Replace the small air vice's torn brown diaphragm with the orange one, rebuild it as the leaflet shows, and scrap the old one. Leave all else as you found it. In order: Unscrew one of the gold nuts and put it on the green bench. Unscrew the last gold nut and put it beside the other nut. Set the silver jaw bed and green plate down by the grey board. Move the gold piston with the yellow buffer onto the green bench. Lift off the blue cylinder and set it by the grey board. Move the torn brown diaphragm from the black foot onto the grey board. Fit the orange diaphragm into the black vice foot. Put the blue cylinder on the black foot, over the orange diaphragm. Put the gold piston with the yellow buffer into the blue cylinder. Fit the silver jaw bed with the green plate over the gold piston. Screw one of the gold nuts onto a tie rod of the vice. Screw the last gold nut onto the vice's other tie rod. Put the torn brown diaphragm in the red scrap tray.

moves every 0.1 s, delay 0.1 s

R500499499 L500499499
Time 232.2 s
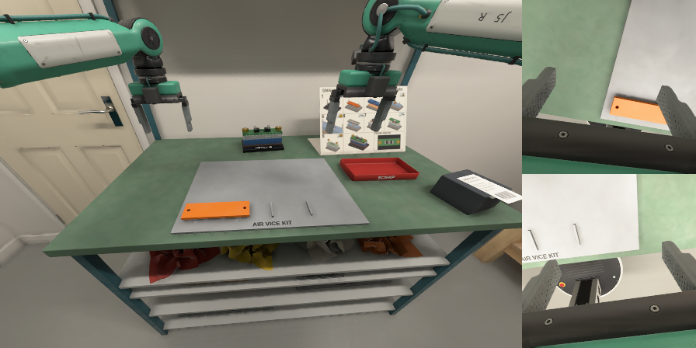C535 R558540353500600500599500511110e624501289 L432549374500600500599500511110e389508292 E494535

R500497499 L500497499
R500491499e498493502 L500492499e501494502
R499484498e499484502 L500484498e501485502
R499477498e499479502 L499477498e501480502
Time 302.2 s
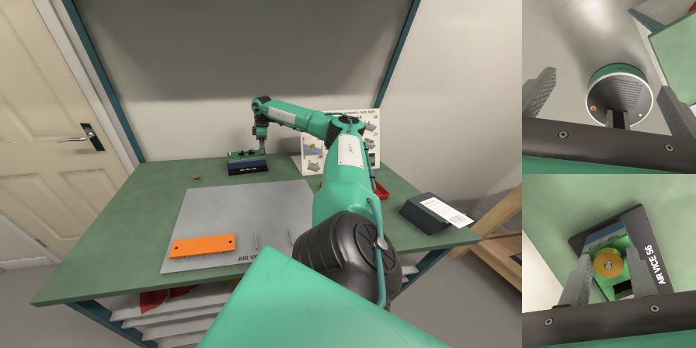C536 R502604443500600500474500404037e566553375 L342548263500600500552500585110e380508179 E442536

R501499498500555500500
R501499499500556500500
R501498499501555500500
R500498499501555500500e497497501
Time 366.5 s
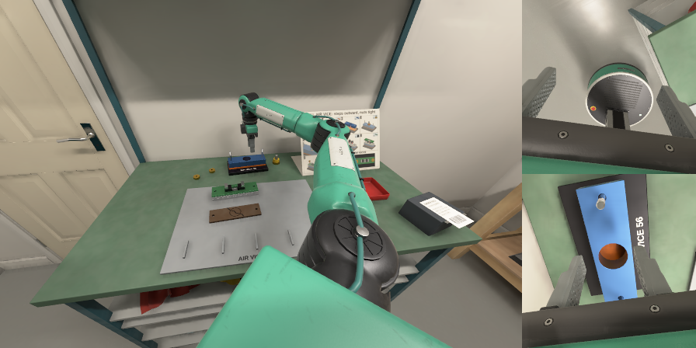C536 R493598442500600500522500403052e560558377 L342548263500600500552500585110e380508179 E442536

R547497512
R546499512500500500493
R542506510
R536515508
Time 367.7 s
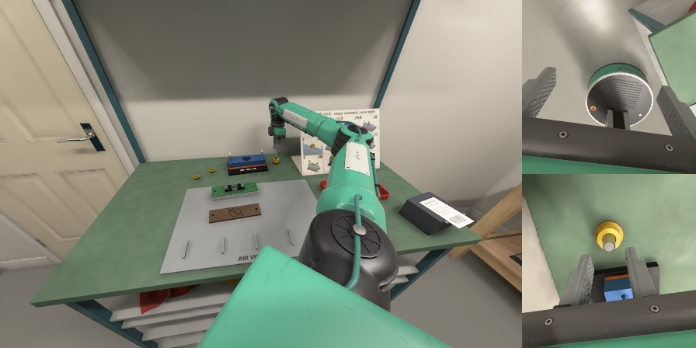C536 R521608451500600500522500403035e572560372 L342548263500600500552500585110e380508179 E442536

R502520498
R501519498
R500515499
R500511499
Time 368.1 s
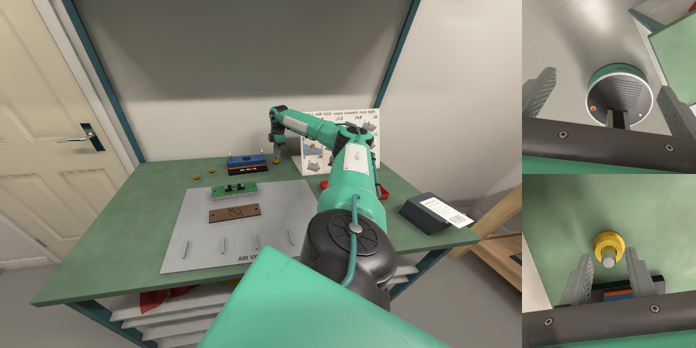C536 R522616450500600500522500402035e573561372 L342548263500600500552500585110e380508179 E442536

R500505498
hold
hold
R500499499501500500465
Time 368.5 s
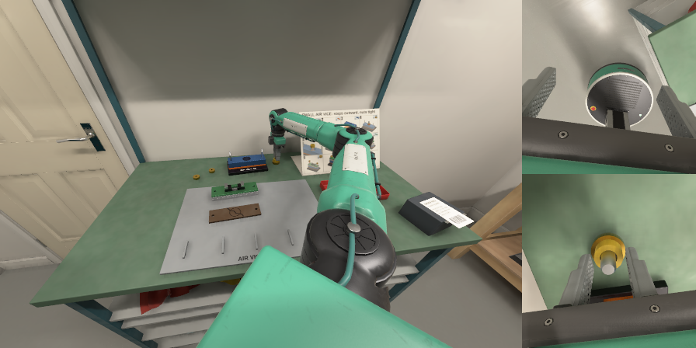C536 R522618450500600500522500402035e573561372 L342548263500600500552500585110e380508179 E442536

hold
hold
hold
R500496499
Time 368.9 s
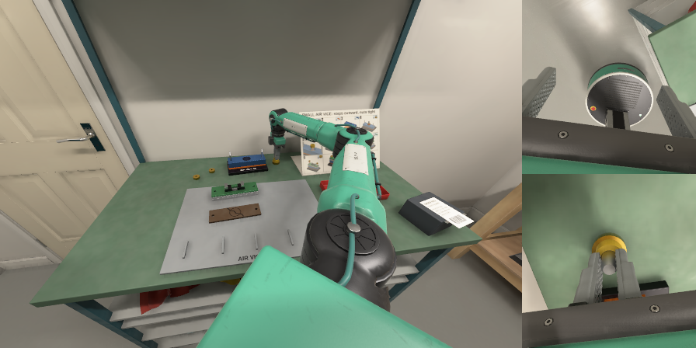C536 R522619450500600501522501402015e573562372 L342548263500600500552500585110e380508179 E442536

R500485499
R500472498
R500460498
R499454498
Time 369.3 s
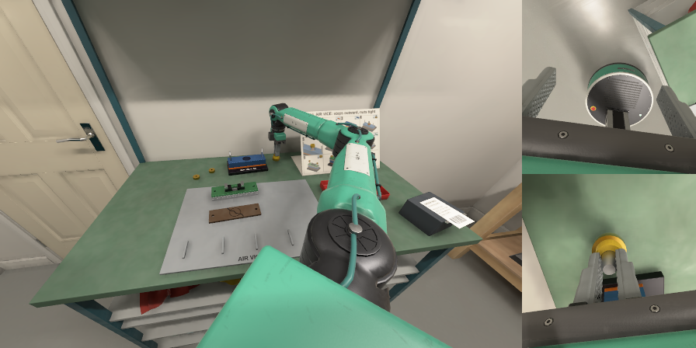C536 R522609450500600501522501402015e573561372 L342548263500600500552500585110e380508179 E442536

R491453496e487491506
R482457494e483490507
R468468490e478490508
R456480486
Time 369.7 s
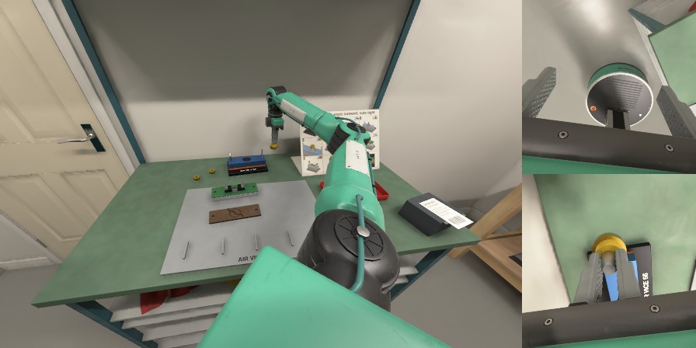C536 R516593449500600501522501402015e570559373 L342549263500600500552500585110e379508179 E442536

R450489484
R448497484
R451505485
R455512486
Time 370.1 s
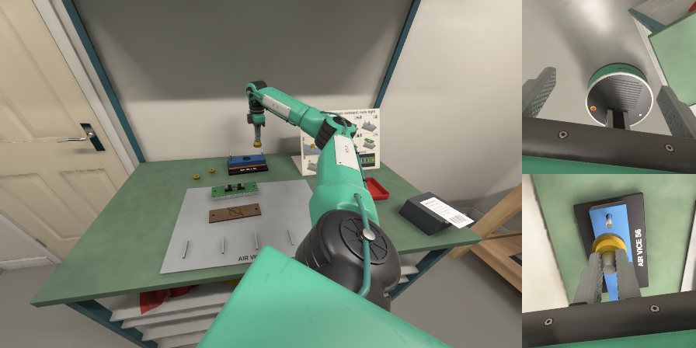C536 R494590443500600501522501402015e560555377 L342548263500600500552500585110e380508179 E442536

R471521490
R486526494500500500500
R496520497
R500510498
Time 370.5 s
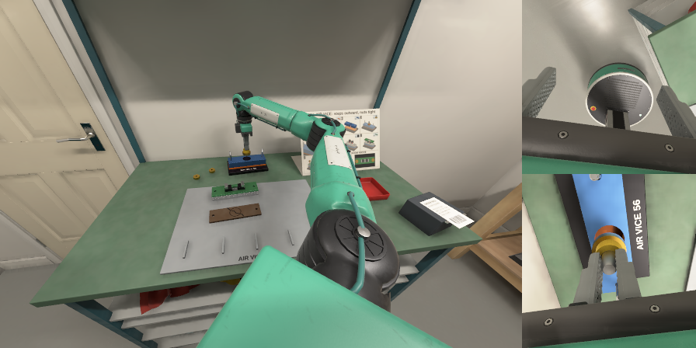C536 R483600439500600500522500402015e553557379 L342548263500600500552500585110e380508178 E442536

R501503498
hold
hold
hold
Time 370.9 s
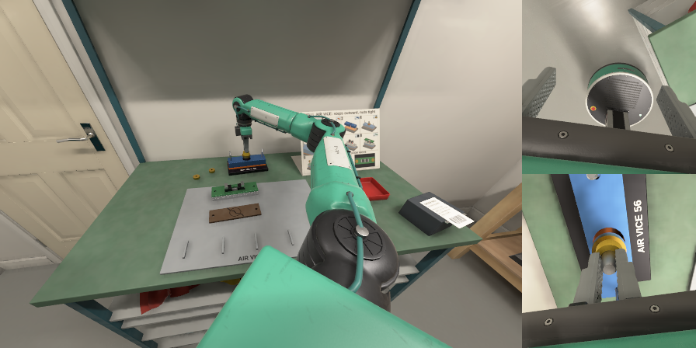C536 R483602439500600500522500402015e554557379 L342548263500600500552500585110e380508179 E442536

R501502499
R501505499
R501506499
R500505499
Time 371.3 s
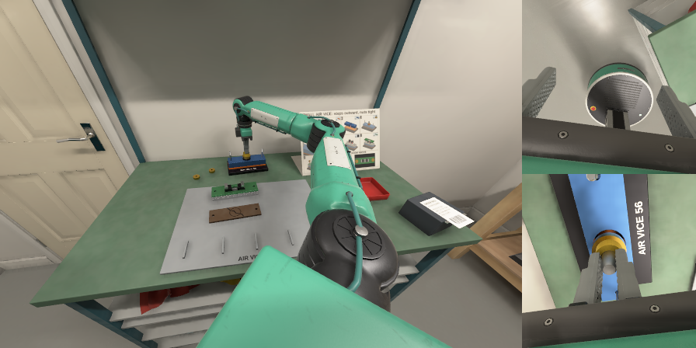C536 R483604439500600500522500402015e554558379 L342548263500600500552500585110e380508179 E442536

R500505499
R501504498
R501502499
hold
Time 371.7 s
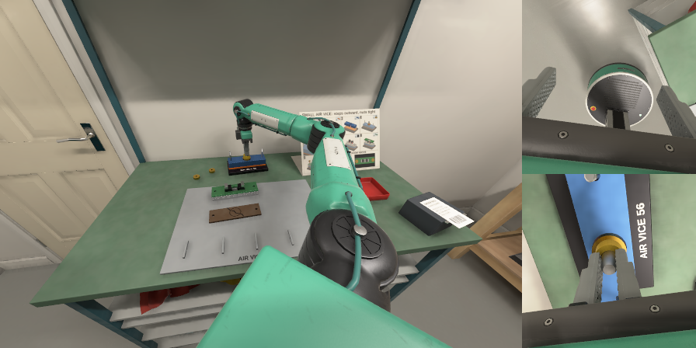C536 R483607440500600500522500402015e554559379 L342548263500600500552500585110e380508179 E442536

hold
R500504498
R500511498
R501512499
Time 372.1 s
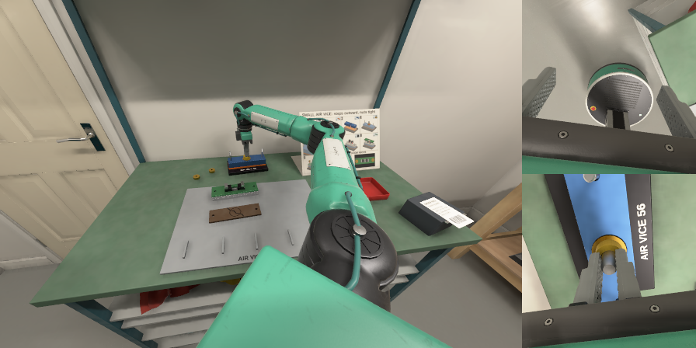C536 R483610440500600500522500402015e554559379 L342548263500600500552500585110e380508179 E442536

R501509499500500500517
R501504499
hold
hold
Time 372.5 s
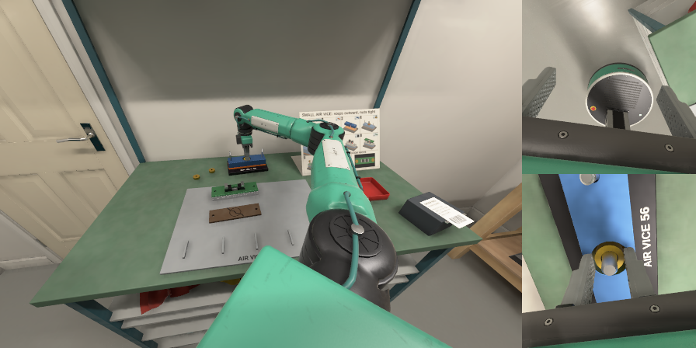C536 R483612440500600500522500402032e554560379 L342548263500600500552500585110e380508179 E442536

R500497498
R500487498
R500477496500500500505
R498474485
R495476472500500500513
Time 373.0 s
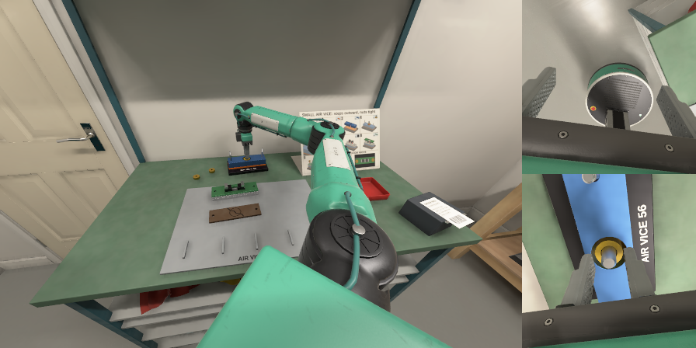C536 R483606438500600500522500402037e555559378 L342548263500600500552500585110e380508179 E442536

R493485460
R492494452500501500508
R492499449
R492499449499500500509e510499496
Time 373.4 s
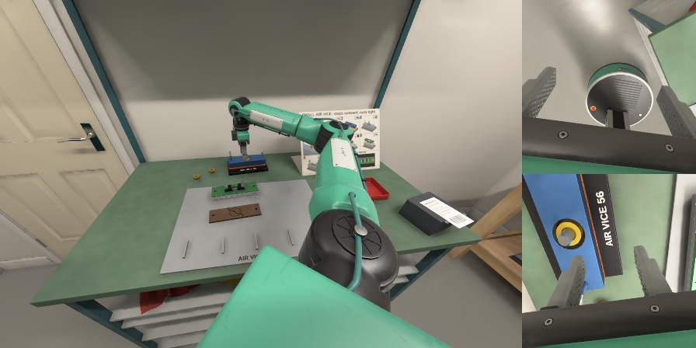C536 R480602424500600501522501402053e560559377 L342548263500600500552500585110e380508179 E442536

R491499448499500500500e508498497
R491499449499500500507e505499498
R492500450
R492500453499501500503
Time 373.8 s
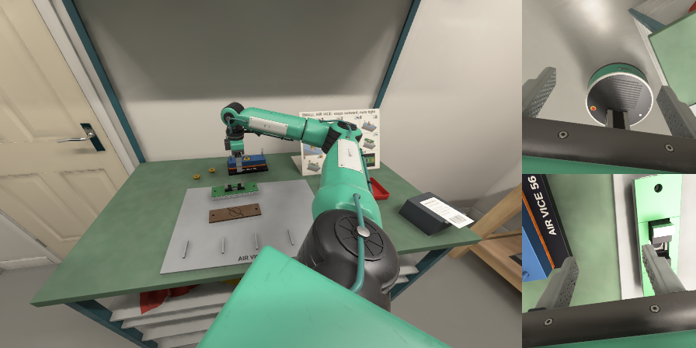C536 R476602400500600501522501402069e566558375 L342548263501600500552500585110e380508179 E442536

R494505464
R496509478
R499507489
R500502496
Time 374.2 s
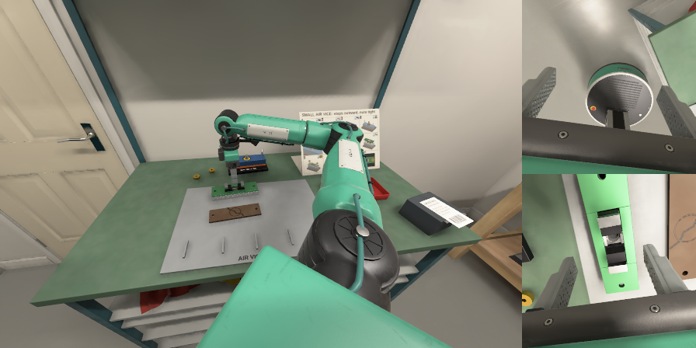C536 R474604387501600500521500402072e566559375 L342548263500600500552500585110e380508179 E442536

hold
hold
R500508498
R500517498
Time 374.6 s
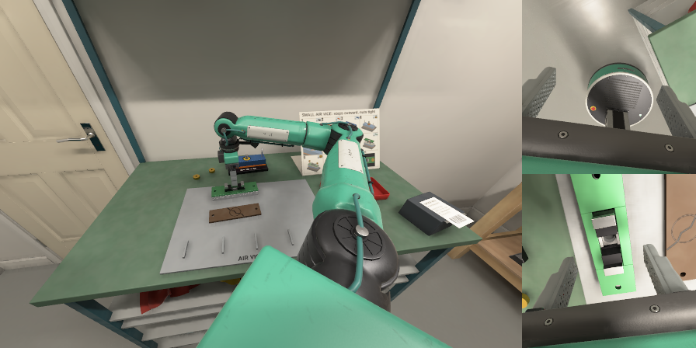C536 R474606386500600500521500402072e566559375 L342548263500600500552500585110e380508179 E442536

R501524499
R501528499
R501525498
R501520498
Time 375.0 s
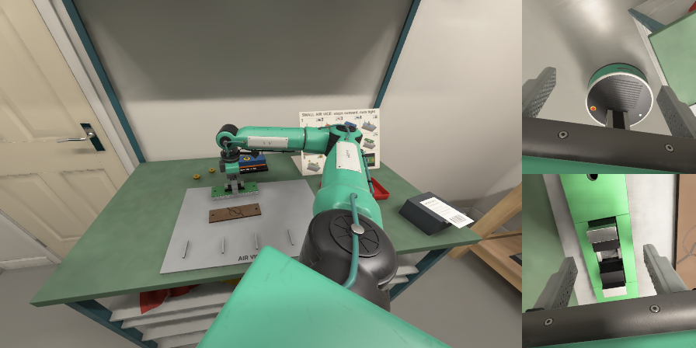C536 R474618386500600500521500402072e566561375 L342548263500600500552500585110e380508179 E442536

R501516499
R500511499
R500505499
hold
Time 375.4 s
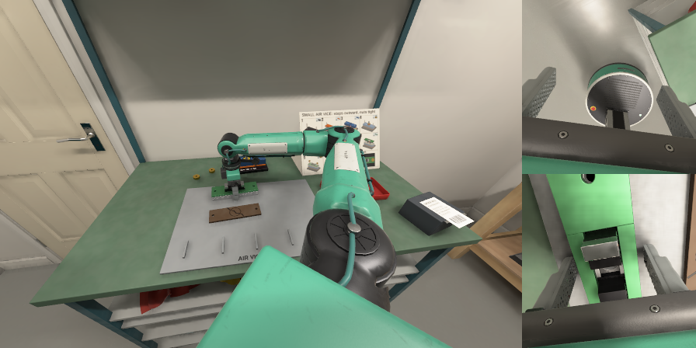C536 R474623386500600500521500402072e566562375 L342548263500600500552500585110e380508179 E442536

hold
R500499498501499500460
R500499498500499500460
R500499499500500500460
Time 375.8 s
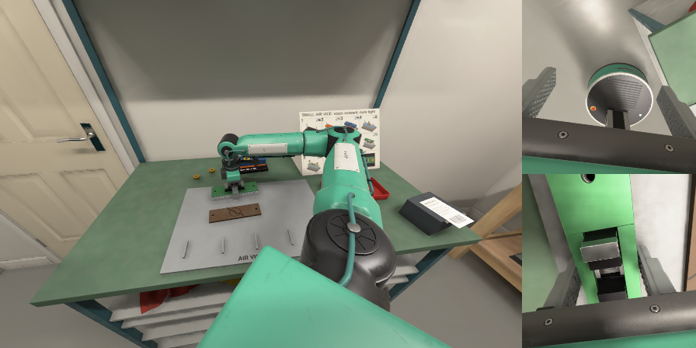C536 R474623386500600500521500402056e566562375 L342548263500600500552500585110e380508179 E442536

R501499499500500500490
R501496499500500500490
R500486499500500500490
R500471499
R499457498
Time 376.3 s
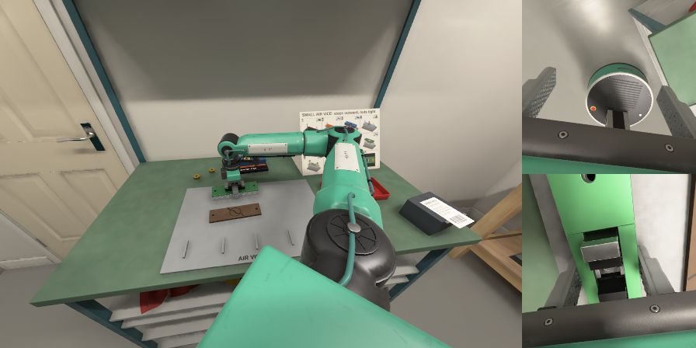C536 R474621386501600500521500402056e566561374 L342548263500600500552500585110e380508178 E442536

R500448498
R500447502e494490501
R501450509e494490502
R503459523e494492502
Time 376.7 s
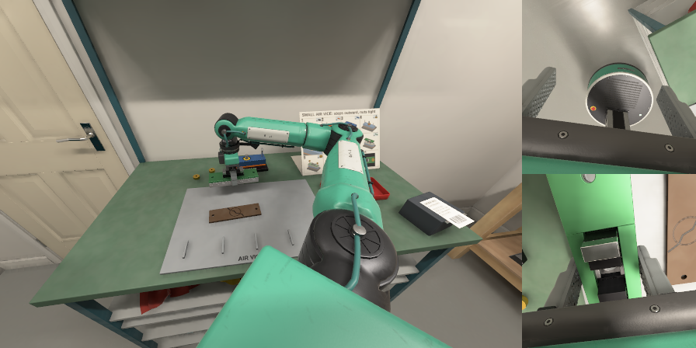C536 R474601387500600500521500402056e565558375 L342548263500600500552500585110e380508179 E442536

R506467536
R508479546
R509490551
R509495553
